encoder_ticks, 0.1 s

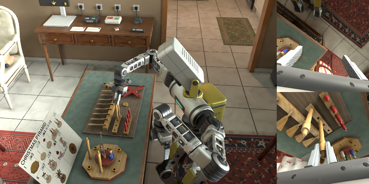R joints 103 90 -98 122 94 -74 -6, 382 -341 999, 27 21 -94, -61 79 0, 16. L joints 117 60 -80 122 -60 110 -112, 310 229 1150, 0 0 -100, 0 100 0, 110. Torso joints 419. Base. Camera 657 1003 2097, -24 -76 -60, -95 32 -2
3216,3067,932,3431,3122,1208,1979,16,3379,2734,1138,3432,1371,3301,775,110,419,0,0,2048

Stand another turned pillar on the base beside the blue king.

3259,2983,904,3452,3120,1211,2068,0,3377,2736,1137,3435,1368,3298,775,110,421,0,0,2048
